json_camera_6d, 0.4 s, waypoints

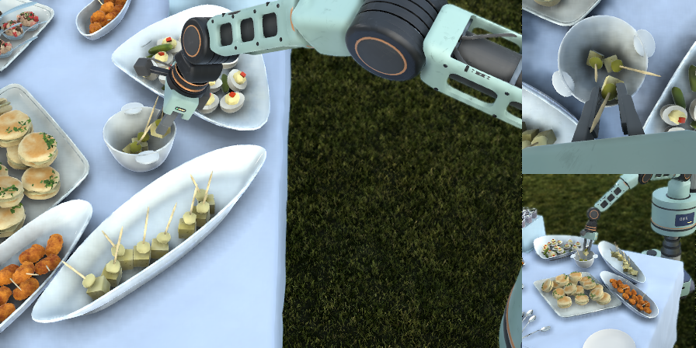R -181 -81 1544, -44 57 69, -2 -78 63, 20. Camera 1866, 2 -70 -71
{"arm": {"position": [-0.181, -0.081, 1.544], "rotation": [-0.896, -0.267, -0.356, -0.017, -0.779, 0.626], "gripper": 0.020}}

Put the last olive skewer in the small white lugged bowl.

{"arm": {"position": [-0.195, -0.053, 1.568], "rotation": [-0.895, -0.269, -0.356, -0.013, -0.783, 0.623], "gripper": 0.019}}
